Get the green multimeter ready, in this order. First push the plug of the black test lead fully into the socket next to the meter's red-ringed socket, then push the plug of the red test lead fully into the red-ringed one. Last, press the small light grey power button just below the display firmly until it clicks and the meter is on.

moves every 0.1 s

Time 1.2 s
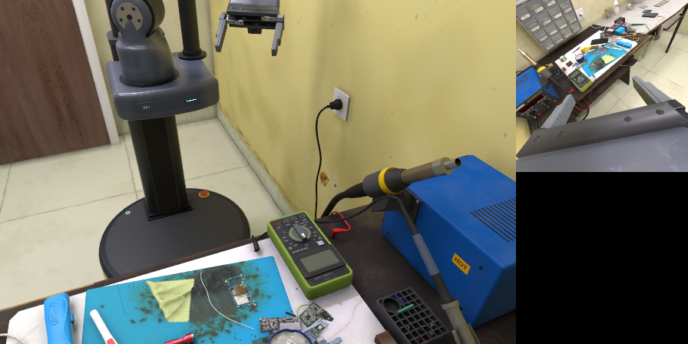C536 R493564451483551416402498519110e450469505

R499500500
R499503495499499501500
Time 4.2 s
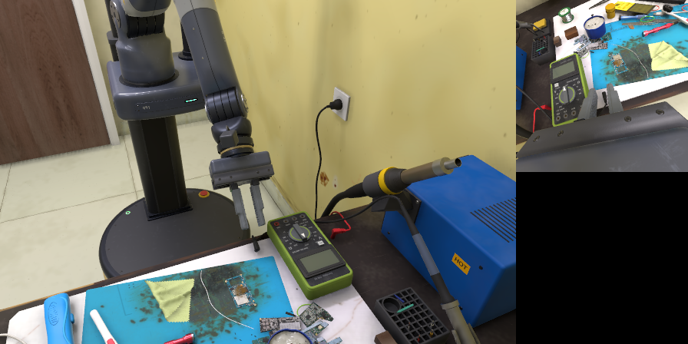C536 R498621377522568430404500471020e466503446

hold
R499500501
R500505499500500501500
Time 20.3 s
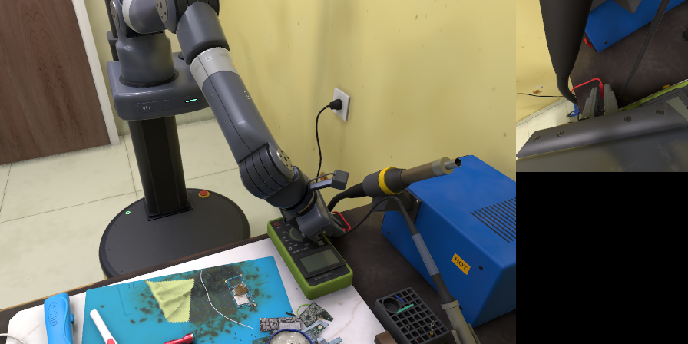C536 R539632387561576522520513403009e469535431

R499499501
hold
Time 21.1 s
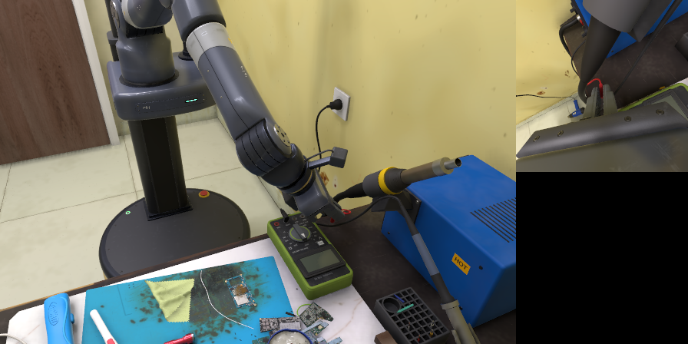C536 R538621389563576519518510402008e468526433

R480472498492506495500
R475476497493509495500
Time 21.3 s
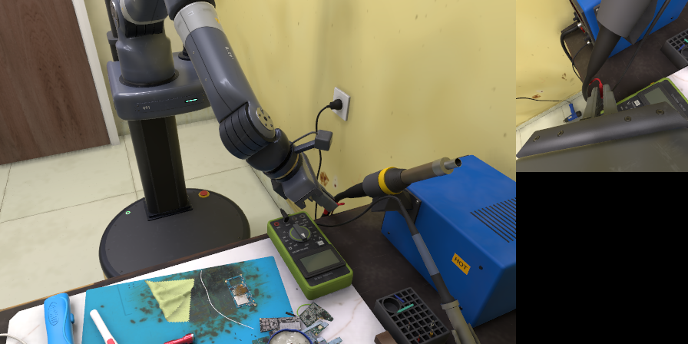C536 R533616388566574511513503401008e465517436

R475483497495512497500
R478491497498514499500
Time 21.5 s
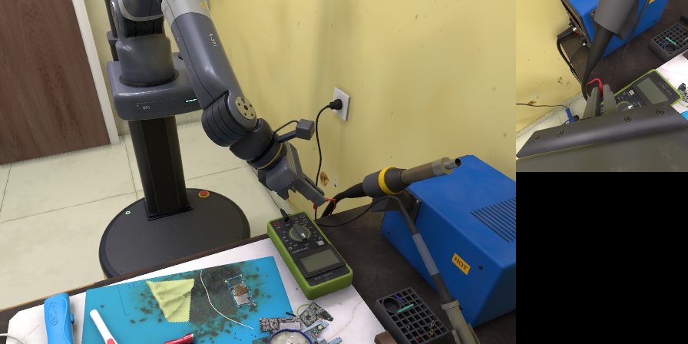C536 R528613388568573502503500400008e461510438

R479498498500516500500
R478500498500517500500
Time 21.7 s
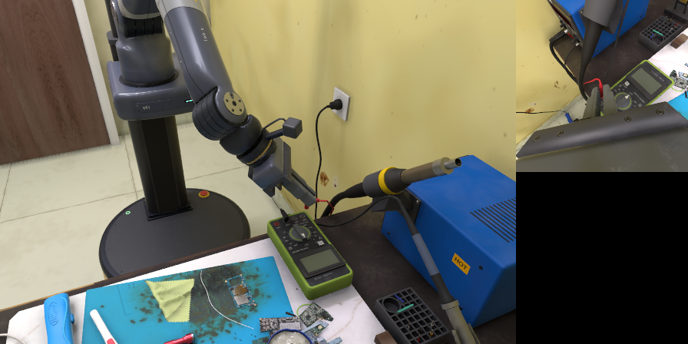C536 R524613387568573494490500400008e459507439

R478500498500517500500
R480501498500516500500
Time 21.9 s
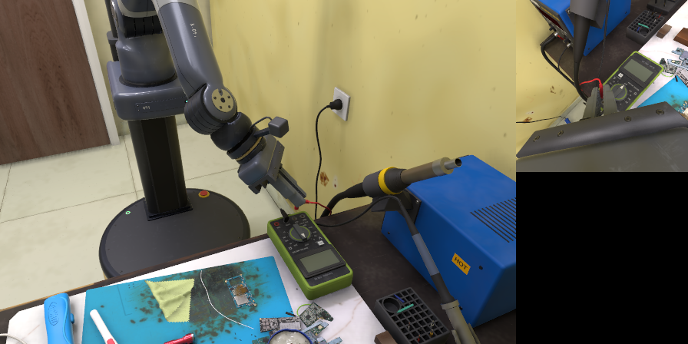C536 R519613386567573485478500402008e457504441

R483502499500514500500
R486502499500512500500
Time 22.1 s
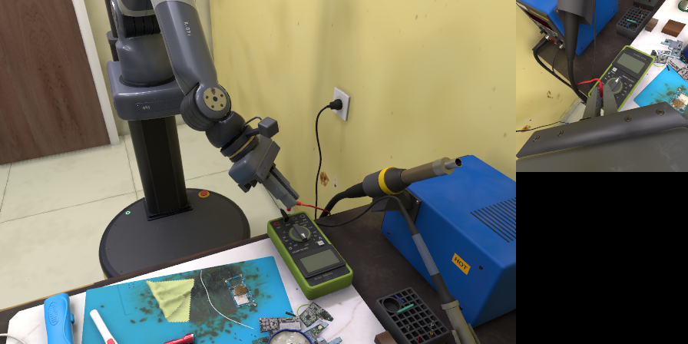C536 R516614386565573478468500405008e456502442

R487504499500509500500
R486508498
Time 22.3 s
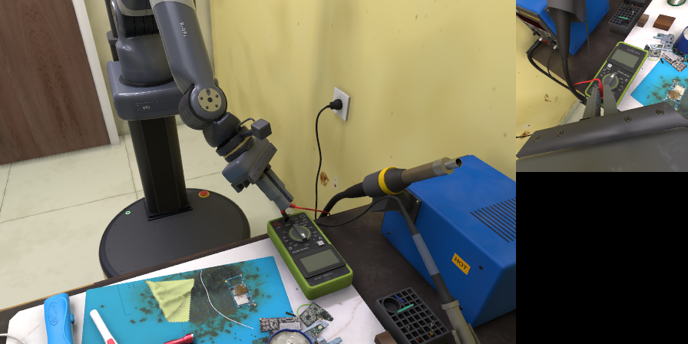C536 R513615386564573475463500407008e456501442

R487510499
R491509499
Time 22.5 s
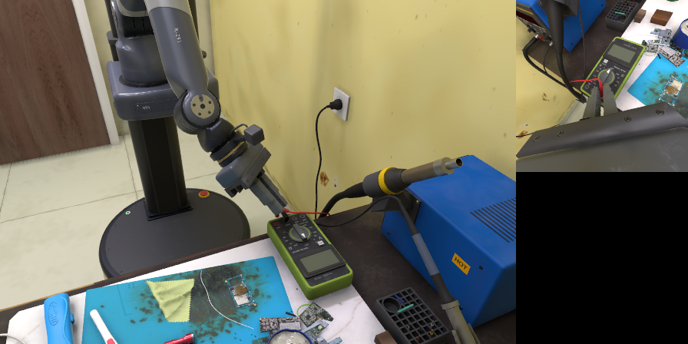C536 R511617385564573475463500407008e455502441

R495506501
R498502501
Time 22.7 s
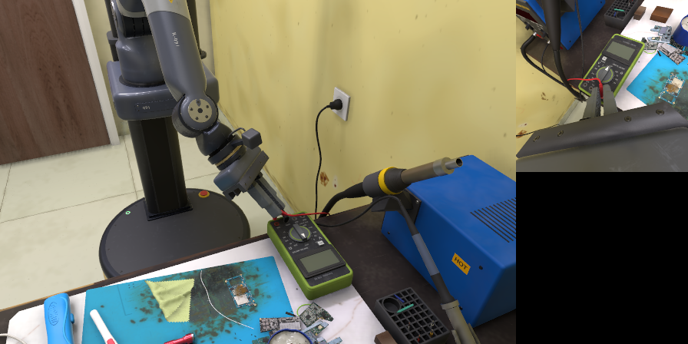C536 R510619385564573475463500407008e454503440

hold
hold
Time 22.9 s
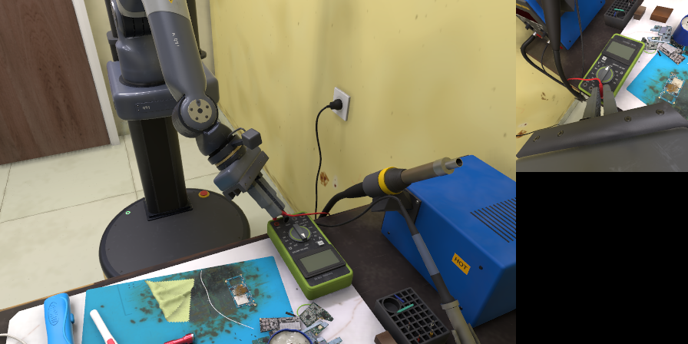C536 R510619385563573475463500407008e454503440

hold
hold
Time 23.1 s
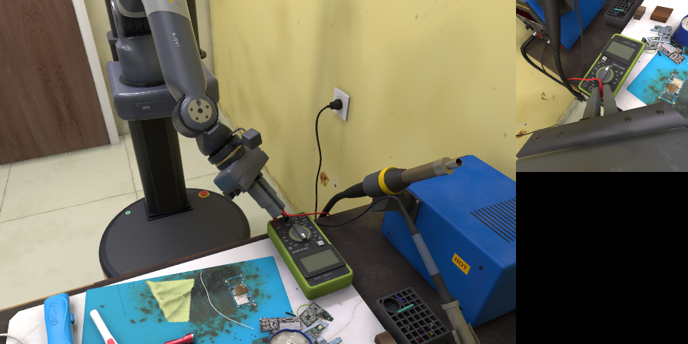C536 R510619385564573475463500407008e455503440

hold
hold
hold
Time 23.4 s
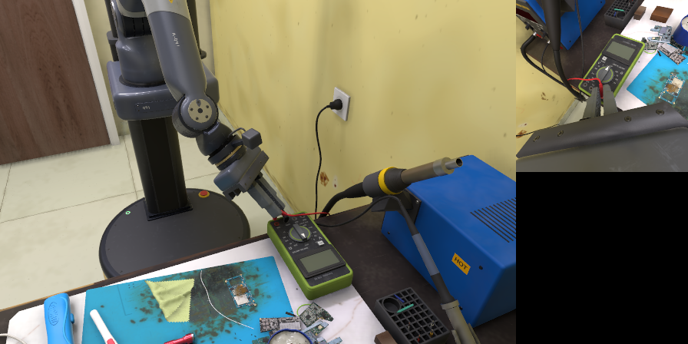C536 R510618385564573475463500407008e455503440

R500501501500500499500
R501503501500500498500
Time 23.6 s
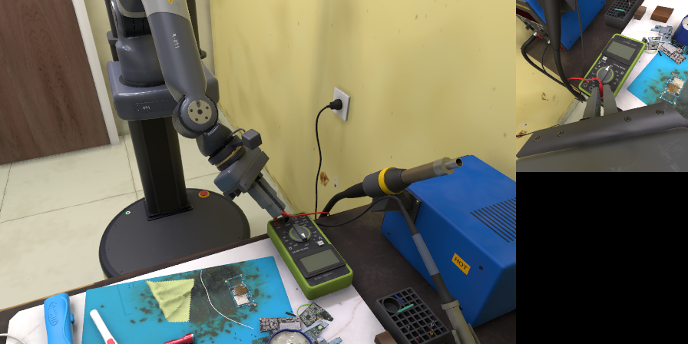C536 R510619385564572475463501407008e455504439

R501504501500500497500
R500504500
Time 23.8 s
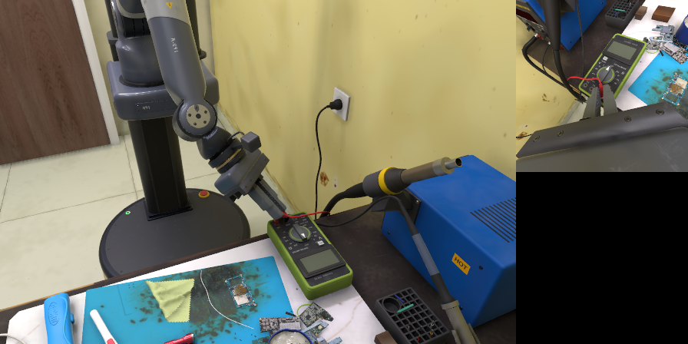C536 R511620386566571475463502407008e455505439

R499504501
R500504501
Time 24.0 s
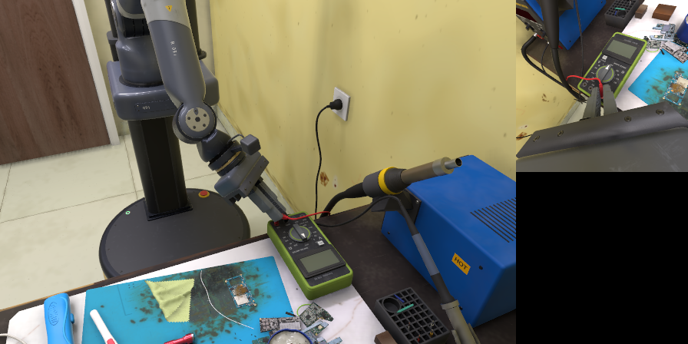C536 R511621386566571475463502407008e455506438

R500504501
R499504500
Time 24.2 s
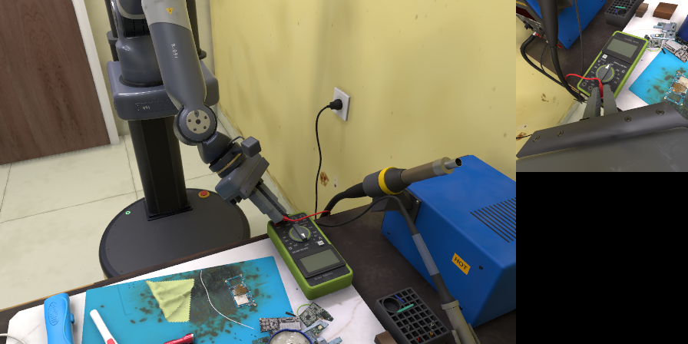C536 R511622385566571475463502407008e455507438

R499504500
R499499500
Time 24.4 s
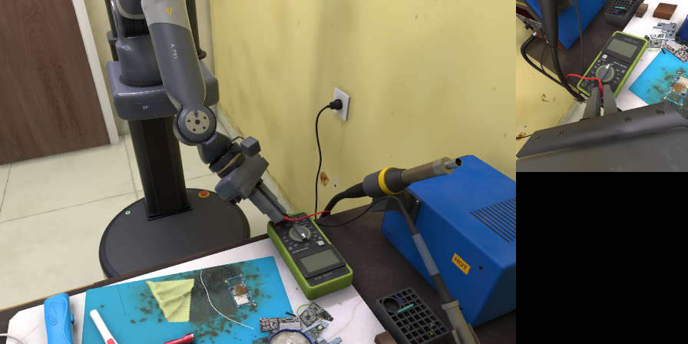C536 R511622385566571475463502407008e455507437

hold
hold
R500500501
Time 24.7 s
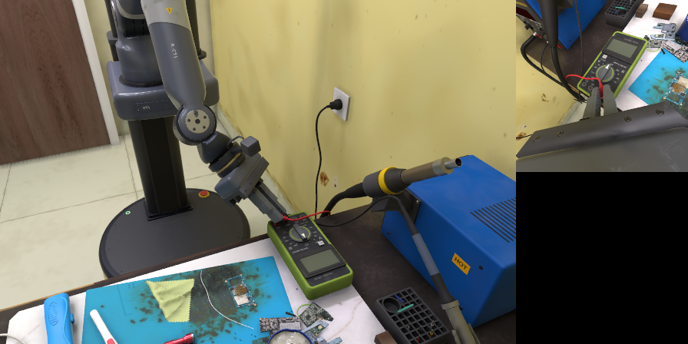C536 R511622385566571475463502407008e455506438

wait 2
R499500501500500500511
hold
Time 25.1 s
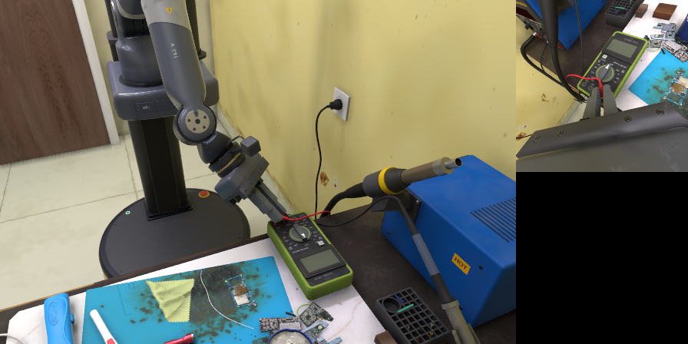C536 R511622386566571475463502407011e455506438

hold
hold
